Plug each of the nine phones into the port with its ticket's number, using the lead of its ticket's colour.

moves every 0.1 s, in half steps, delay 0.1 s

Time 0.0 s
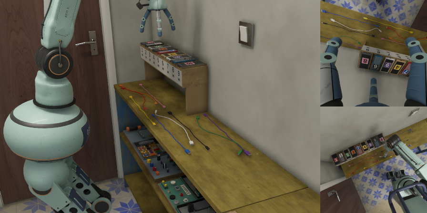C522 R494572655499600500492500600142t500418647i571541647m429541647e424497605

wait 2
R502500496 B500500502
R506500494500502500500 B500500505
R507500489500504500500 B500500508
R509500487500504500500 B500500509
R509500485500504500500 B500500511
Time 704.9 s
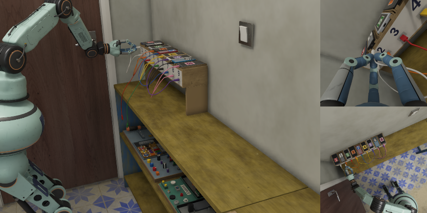C522 R456616767591511539490599496000t500492647i508505648m495503647e379545687

hold
hold
hold
R502500500
R504500502
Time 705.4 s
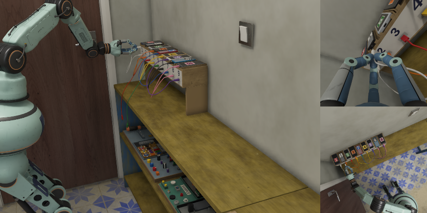C522 R457616767591511539490599496000t500492647i508505648m495503647e379545687

R506500502
R508500503
R508500503500500498500
R510500503
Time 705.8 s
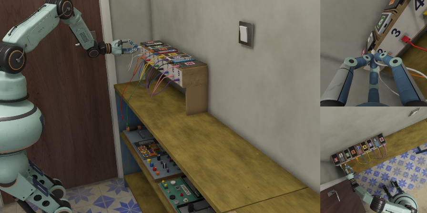C522 R458616768591510539490599496000t500492647i508505648m495503647e379546688

R508500503
R506500504
R506500504
R506500504
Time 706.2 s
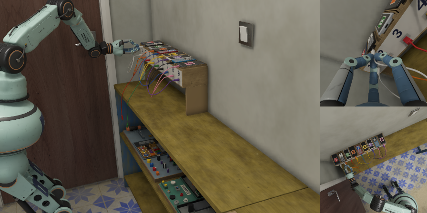C522 R460617769591510539491599496000t500492647i508505648m495503647e380547688

R504500504
R504502504
R504502504
R506500504
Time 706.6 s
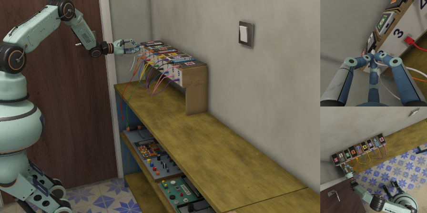C522 R461617770591510539491599496000t500492647i508505648m495503647e380548688

R508500501
R508500501
R508500503
R508500503
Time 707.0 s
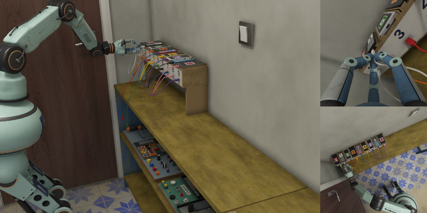C522 R463617770591510539491599496000t500492647i508505648m495503647e381549688

R508500503
R508500503
R508500503t500510494i485491490m513492491
R508500503t500512494i483490489m515491490
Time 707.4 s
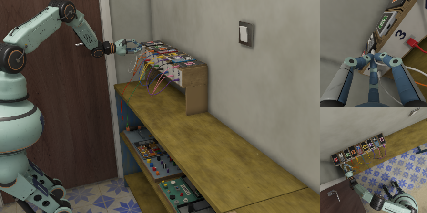C522 R464617771591510539491599496000t500492647i508505648m495503647e382549688

R510500503t500513493i481489488m516490489
Rt500514492i481489487m517490488
R508500501
hold
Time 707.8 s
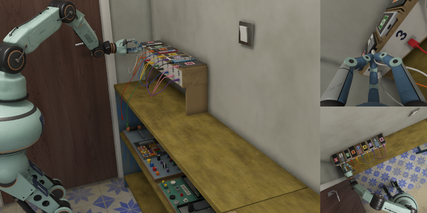C522 R464617771591510539491599496000t500493647i508505647m495503647e382550688

hold
hold
hold
R504500502t500512494i483490489m515491490
R500500500t500503497i492495494m505497495
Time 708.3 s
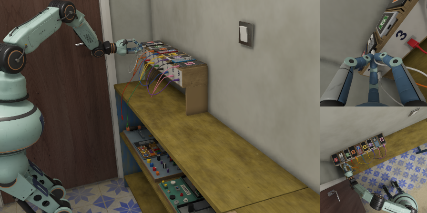C522 R464617771591510539491599496000t500492647i508505647m495503647e382550688

Rt500492499i504502498m493504499
Rt500488500i509505499m488507500
R498500498t500488501i510506500m487508501
R494496498t500494501i507504501m492505501
